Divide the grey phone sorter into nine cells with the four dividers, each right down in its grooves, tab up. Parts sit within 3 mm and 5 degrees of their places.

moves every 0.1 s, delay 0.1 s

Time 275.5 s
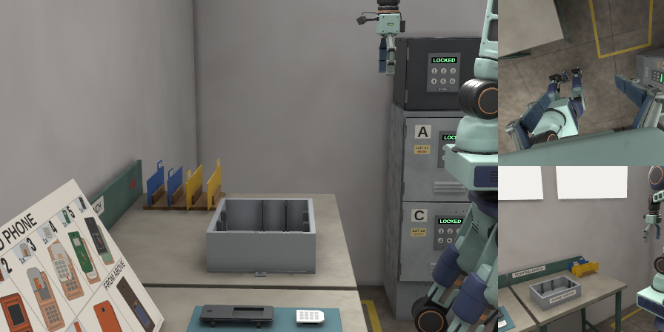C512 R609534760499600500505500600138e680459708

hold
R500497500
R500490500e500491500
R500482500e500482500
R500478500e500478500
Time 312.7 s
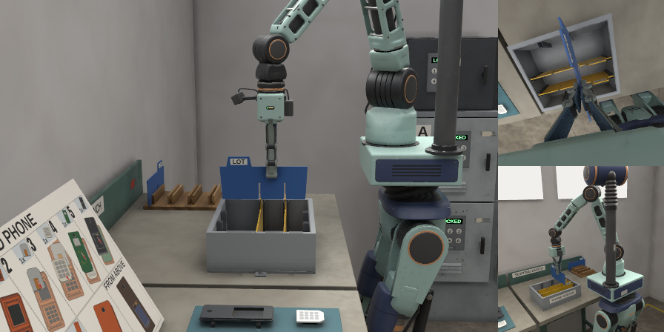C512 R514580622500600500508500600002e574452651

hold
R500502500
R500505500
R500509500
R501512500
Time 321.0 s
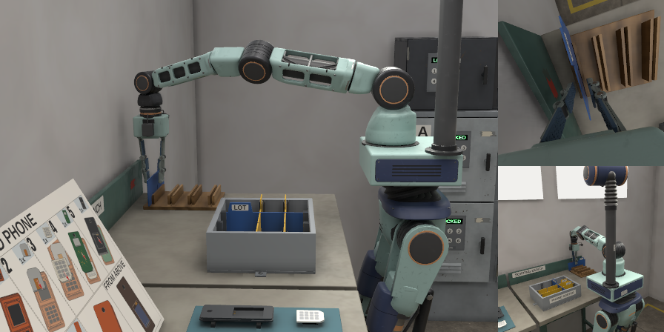C512 R429606724500600500599500490030e508520689

R500500500500499500470
hold
hold
hold
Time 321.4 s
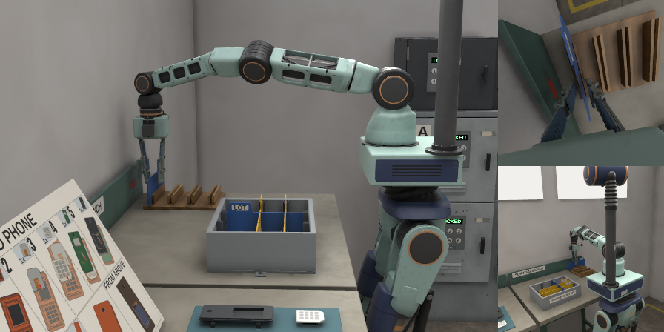C512 R429606724500600500600500491021e508520689

hold
hold
hold
hold
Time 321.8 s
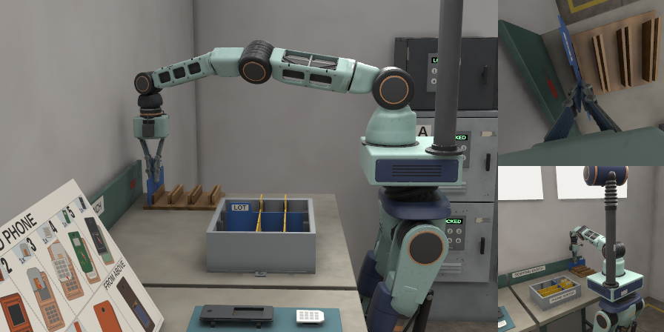C512 R429606724500600500600500490002e508520689

R500494500
R500487500
R500475500
R500465500
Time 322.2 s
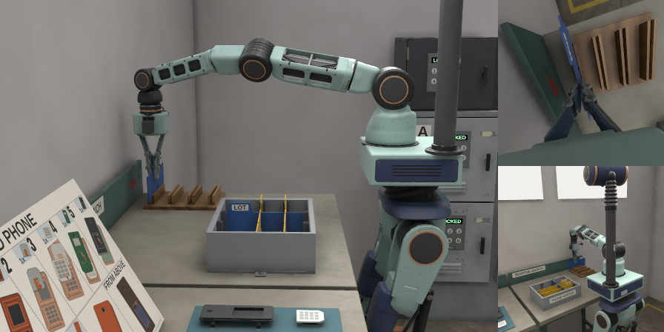C512 R429603724500600500600500490002e508519689

R501455499
R503451495500499500500
R511457485500495500500
R519467473500491500500e514453466
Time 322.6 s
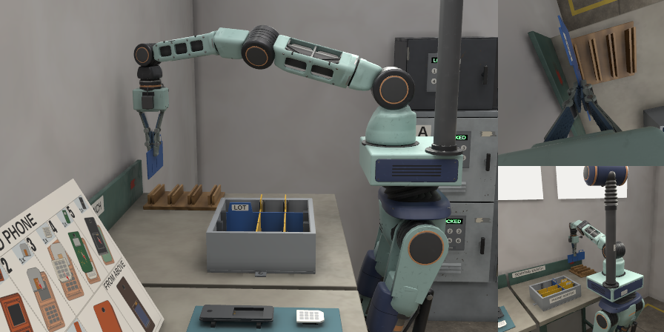C512 R429584722499600500600501492002e510510689

R526479462500487500500e519451457
R530490457500485499500
R533497455500483499500
R532500456500483499500
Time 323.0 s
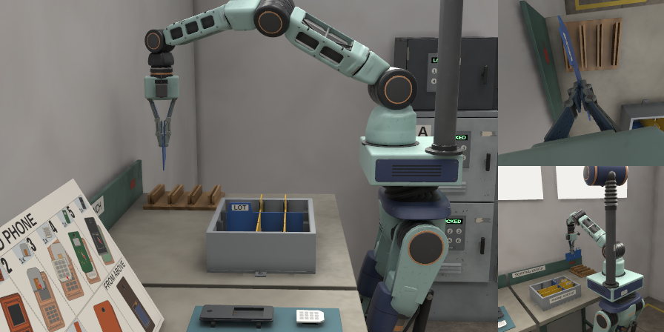C512 R441576706499600500599501512002e518489672

R532500455500483499500
R532500455500483498500
R532500455499483498500
R532500455499483499500
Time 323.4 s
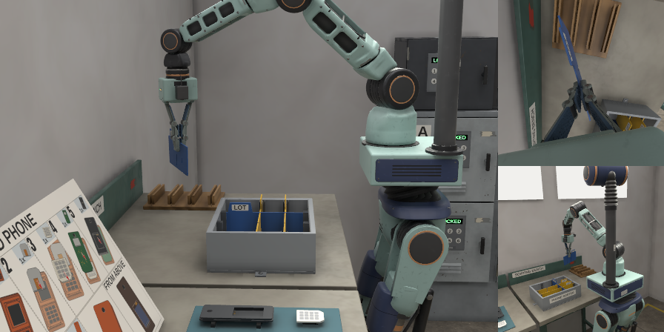C512 R454576686499600500593501537002e531475660

R532500455500483499500
R532500455500483499500
R531500454500483499500
R531499456500483500500
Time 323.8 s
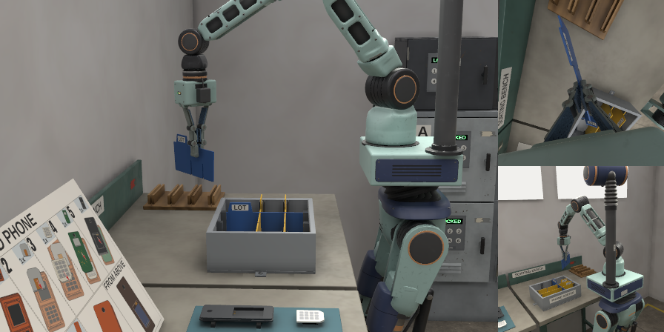C512 R468576666500600500580500560002e543466654

R531500456499483500500
R532500455499483499500e524489491
R531500456500484499500
R531500455500483499500
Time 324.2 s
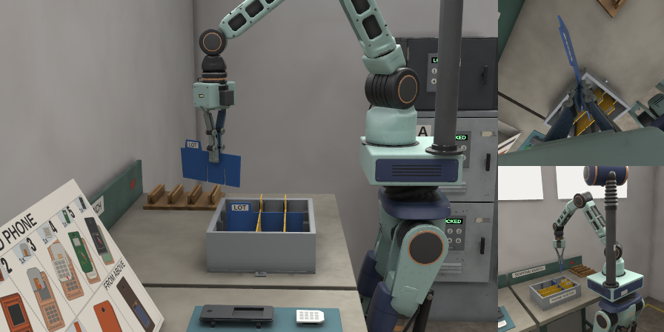C512 R481576647500600500562501578002e555460650

R531500455500483499500
R531500455500483499500
R531500455500483500500
R531500456499483500500
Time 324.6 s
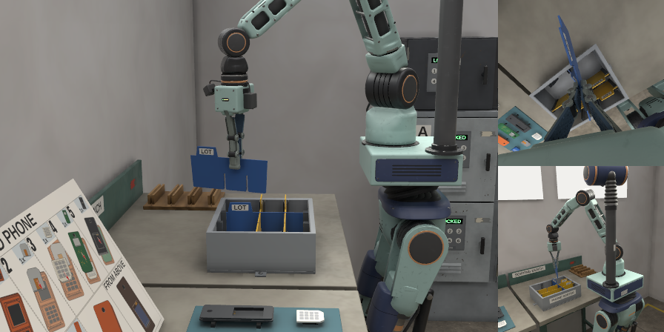C512 R495576627500600500540500592002e564456647

R531500456499483500500
R530502457500484499500
R525503463500486499500
R520505470499488499500
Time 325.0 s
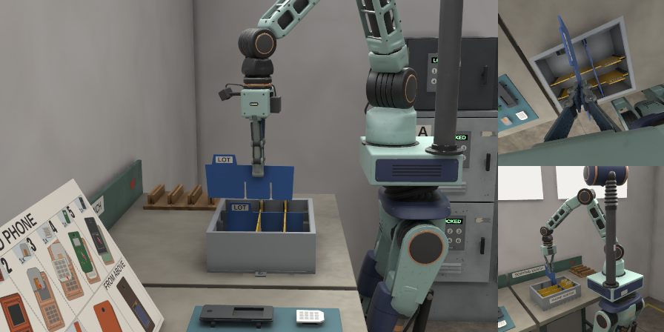C512 R508577608500600500516500599002e569455644

R513507482499493500500
R507507490500497500500
R504505495
R501503498
